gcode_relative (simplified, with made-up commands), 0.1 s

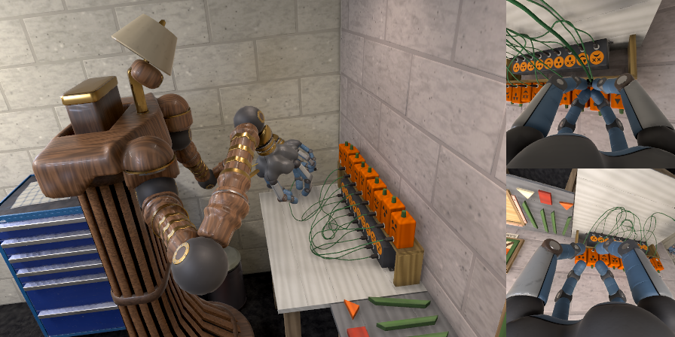R 503 -263 421, 42 11 -90, 44 84 31, 35, tips 0 -27 179, 27 0 179, 0 27 178, -27 0 178. L 677 337 194, 76 -28 -59, -16 80 -58, 8, tips 0 17 177, 18 -2 178, 1 -10 173, -10 2 173. Base. Camera 364 -1204 986, 2 90 -44, 99 -7 -10

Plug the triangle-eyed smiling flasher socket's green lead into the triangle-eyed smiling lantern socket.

T1 G91 G1 X0.0 Y0.0 Z0.0 A0.0 B0.0 C0.0 S34.4
T2 G91 G1 X16.0 Y15.1 Z-1.6 A0.0 B-0.3 C2.3 S0.0
T2 M100 (index) -1.0 0.0 -0.5
